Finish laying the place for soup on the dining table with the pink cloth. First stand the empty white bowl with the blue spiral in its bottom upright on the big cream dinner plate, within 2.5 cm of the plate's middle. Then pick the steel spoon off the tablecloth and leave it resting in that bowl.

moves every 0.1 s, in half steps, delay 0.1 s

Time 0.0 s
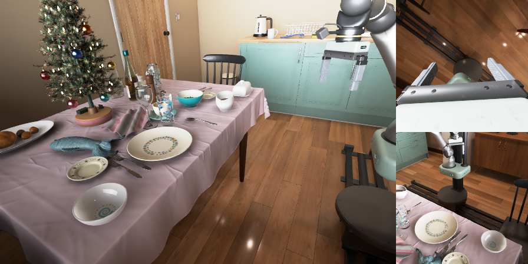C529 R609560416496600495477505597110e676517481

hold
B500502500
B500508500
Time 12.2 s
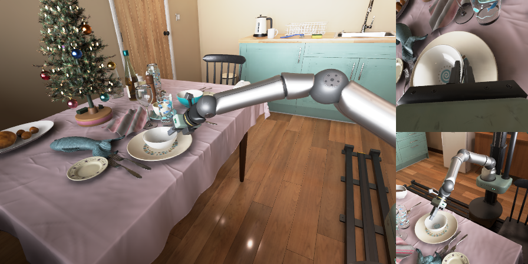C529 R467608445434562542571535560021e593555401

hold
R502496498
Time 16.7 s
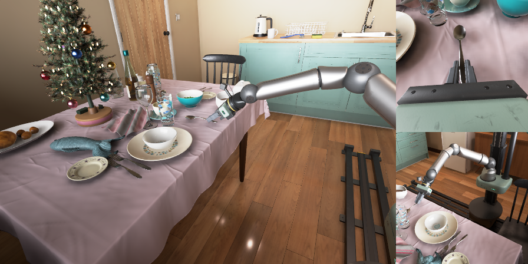C529 R509609479429560536545500589012e632556423

R494420464498502498500
R479434441498504496500e486450467
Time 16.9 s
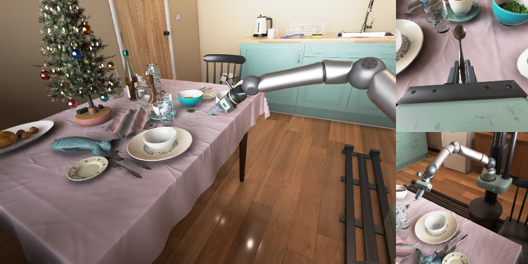C529 R509600477429560536545500589012e634552421

R464456424498506496500e472450462
R459478417498506496500
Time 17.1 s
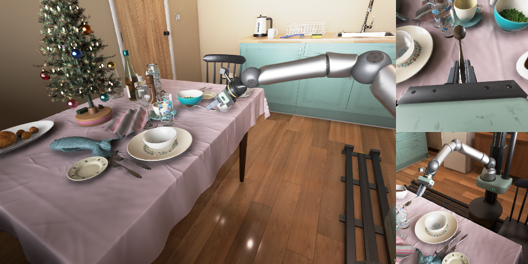C529 R507592471430562536546500589012e632546417

R453492413498506496500
R453492413496506496500
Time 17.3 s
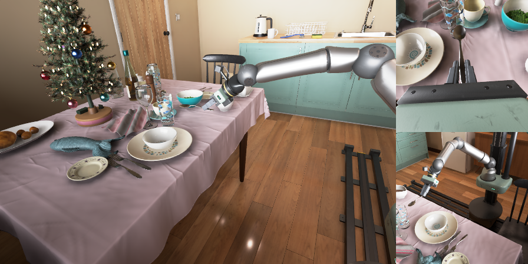C529 R503590461432563537548500588012e628541413

R453494413496506496500
R453494415498506494500
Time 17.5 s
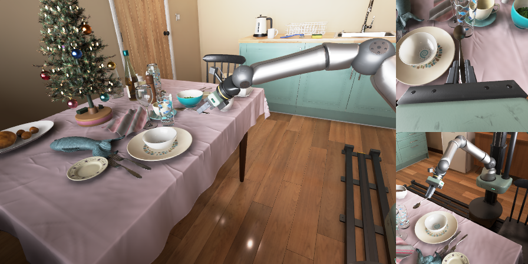C529 R497589452434565538550500586012e623537408

R453492415498504494500e452492465
R455494415496504496500e454496467
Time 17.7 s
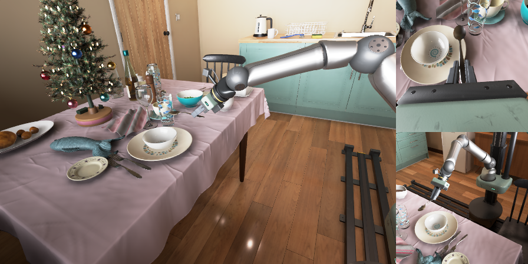C529 R492588442436566539552500585012e617534403

R456498423496506496500e452502469
R456502431496506492500
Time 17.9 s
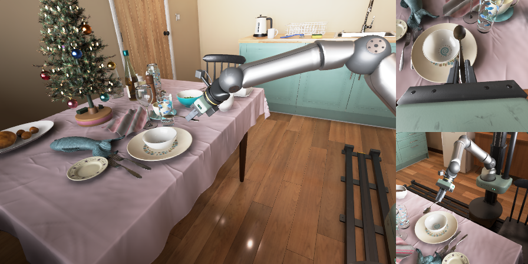C529 R487588433438568539554500584012e612534399

R463514454493504488500
R470522470489502485500
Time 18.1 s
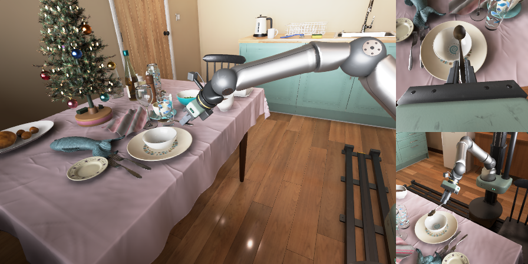C529 R482588425441571540556500583012e606535396

R479524489489500487500
R486520497493500490500
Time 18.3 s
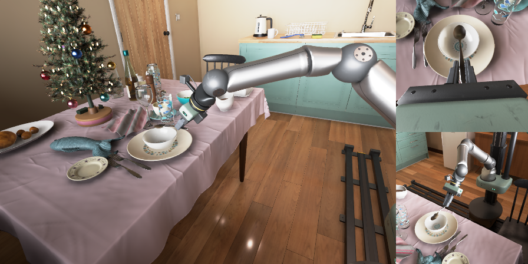C529 R479590421446576537557500582012e601539395

R494512502
hold
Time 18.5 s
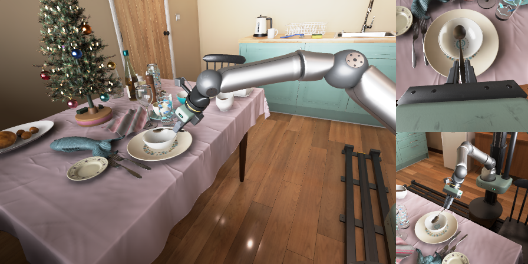C529 R477592421449579535557500582012e597542395

R502500500500500500500
R500500500
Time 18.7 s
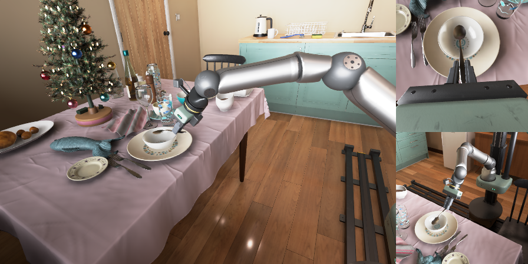C529 R477593421450579535557500582012e597542395

hold
R500502500
R498514502498500496500
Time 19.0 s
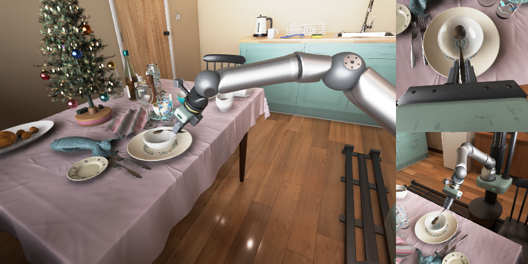C529 R477593421450579535557500582012e596543395

R494524506494500494500
R492528506494500494500
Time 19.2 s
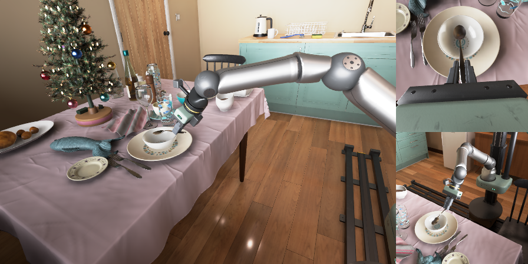C529 R477594421451580534557499582012e596543395

R494524506496500494500
R494520504496500494500
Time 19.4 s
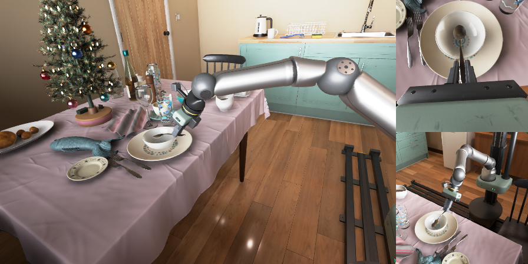C529 R476597422453582532557500582012e593546395

R496514502496500496500
R498508500
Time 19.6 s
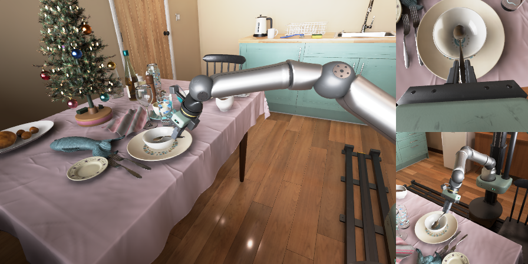C529 R475600423455584531557500582012e591549395

hold
hold
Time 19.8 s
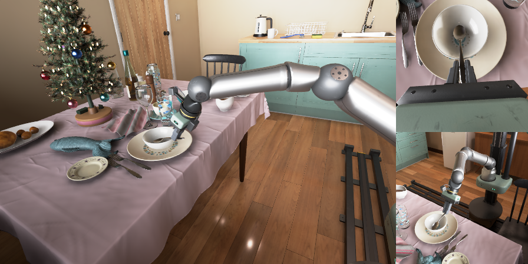C529 R475601423456585530557500582012e591550395

R500500502500500500516
hold
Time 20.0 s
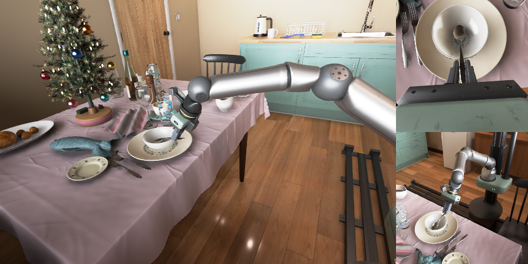C529 R475601423456585530557500582012e591550395

R500500500
hold
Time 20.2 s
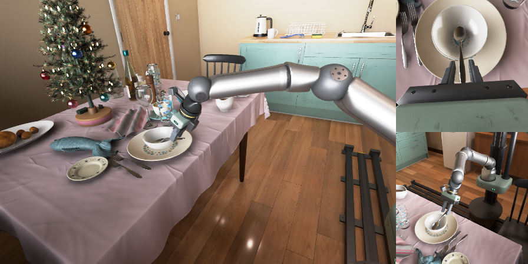C529 R475601423456585530557500582028e591550395

R502496498
R510480493504500504500
R519462487506500508500
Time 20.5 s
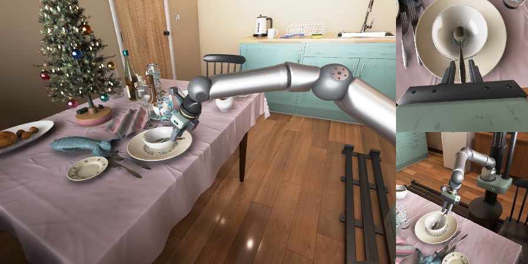C529 R475601423456585530557500582028e591549395

R531450480507500510500
R538446474509500515500e560436496
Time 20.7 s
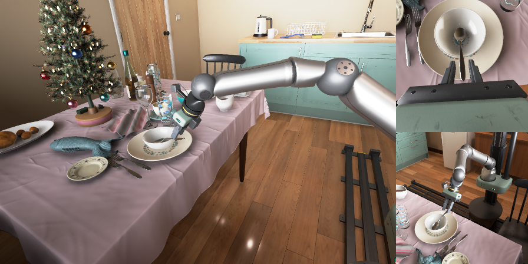C529 R477596421453582532557500582028e595545395

R542444470511500517500
R542452472511500515500
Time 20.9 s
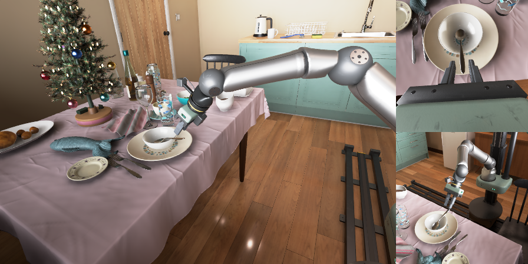C529 R481590418449578535557500582028e602537394

R540458472509500513500
R535466476507500512500
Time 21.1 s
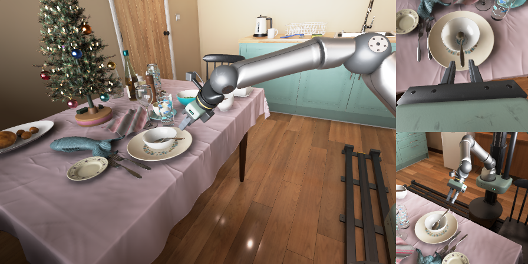C529 R486585415444573539557500582028e608530392

R529472478507500510500
R525478481506500508500
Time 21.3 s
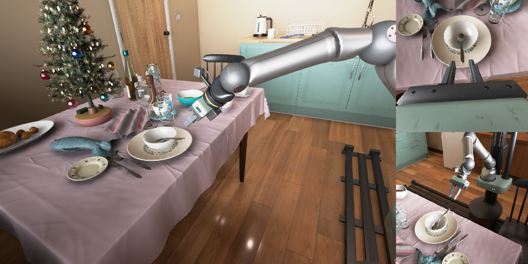C529 R490581412441569541557500582028e614524388

R515488491
hold
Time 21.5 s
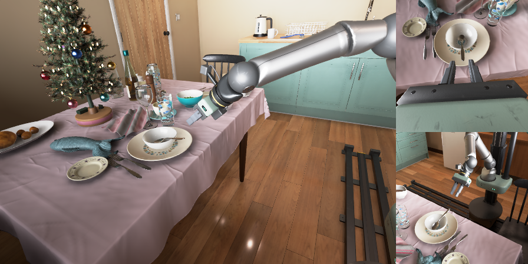C529 R493578410438566543557500582028e618520385

hold
hold
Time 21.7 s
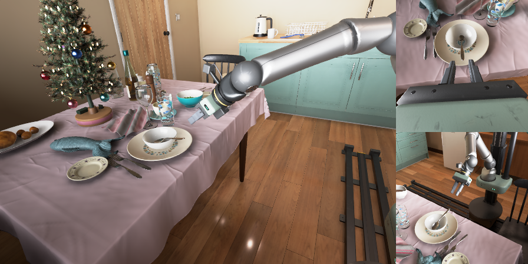C529 R494578410438566543557500582028e618520385

hold
hold
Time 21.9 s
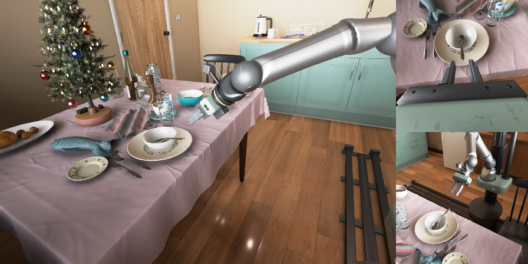C529 R493578410438566543557500582028e618520385

hold
hold
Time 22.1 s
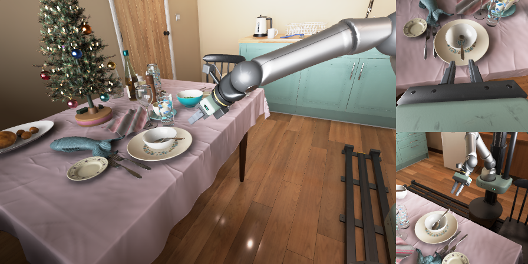C529 R493578410438566543557500582028e618520385

hold
hold
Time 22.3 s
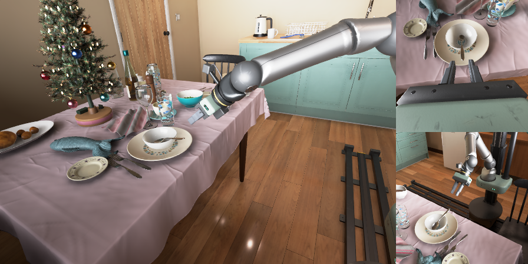C529 R493578410438566543557500582028e618520385

hold
hold
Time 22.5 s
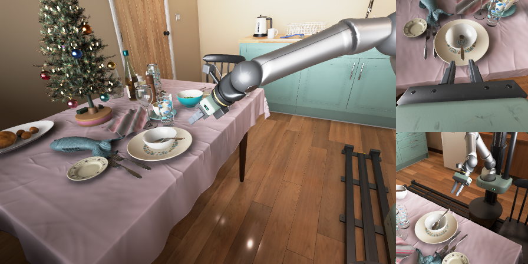C529 R493578410438566543557500582028e618520385

done
